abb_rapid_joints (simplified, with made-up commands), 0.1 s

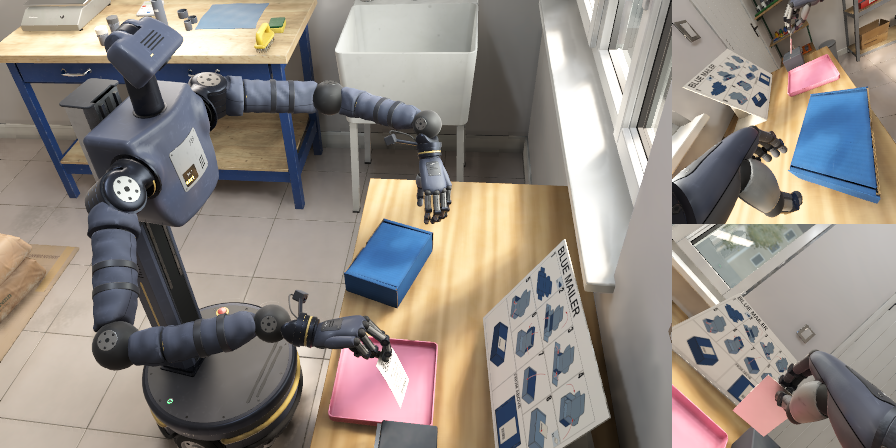R joints 40 58 -40 94 18 -23 37, 700 -358 977, 70 -5 -71, 70 24 67, 0, tips 16 45 121, 21 55 125, 6 54 123, -11 43 56, -22 42 51. L joints 76 30 -72 53 105 -67 -43, 672 169 907, -11 -8 -99, -49 87 -2, 59, tips 15 -12 125, 21 -86 126, 4 -88 125, -12 -87 122, -27 -87 109. Torso joints 656. Base. Camera 926 -1061 1961, -29 70 -65, 95 31 -9
T_ROB_R: MoveAbsJ [40.2,57.6,-39.9,93.9,18.1,-23.4,36.8], v10, fine, tool0;
T_ROB_R: g_MoveTo 0.0;
T_ROB_R: Set_thumb [16.4,45.5,121.4];
T_ROB_R: Set_index [21.2,55.2,124.6];
T_ROB_R: Set_middle [5.6,53.7,123.1];
T_ROB_R: Set_ring [-10.5,42.8,55.7];
T_ROB_R: Set_little [-21.9,42.0,51.2];
T_ROB_L: MoveAbsJ [76.5,30.4,-72.0,53.3,105.0,-67.3,-42.9], v10, fine, tool0;
T_ROB_L: g_MoveTo 59.4;
T_ROB_L: Set_thumb [15.1,-12.5,124.8];
T_ROB_L: Set_index [20.8,-85.9,125.9];
T_ROB_L: Set_middle [4.0,-87.7,125.4];
T_ROB_L: Set_ring [-12.5,-86.8,121.8];
T_ROB_L: Set_little [-27.3,-87.2,109.3];
Set_torso [655.7];
Set_base [0.0,0.0,0.0];

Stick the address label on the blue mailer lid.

T_ROB_R: MoveAbsJ [39.1,51.5,-39.3,99.9,10.7,-37.1,39.9], v400, fine, tool0;
T_ROB_R: Set_thumb [18.9,68.2,108.6];
T_ROB_R: Set_index [19.8,38.9,116.6];
T_ROB_R: Set_middle [5.6,42.7,117.1];
T_ROB_R: Set_ring [-10.8,43.1,55.3];
T_ROB_R: Set_little [-21.2,41.1,52.1];
T_ROB_L: MoveAbsJ [76.6,29.2,-72.3,54.0,104.8,-67.9,-45.3], v100, fine, tool0;
T_ROB_L: g_MoveTo 57.3;
T_ROB_L: Set_thumb [15.0,-11.6,124.7];
T_ROB_L: Set_index [20.7,-83.9,125.9];
T_ROB_L: Set_middle [3.9,-82.8,125.4];
T_ROB_L: Set_ring [-12.5,-83.4,121.8];
T_ROB_L: Set_little [-27.5,-84.7,109.3];
Set_torso [656.8];
Set_base [0.1,0.0,0.0];
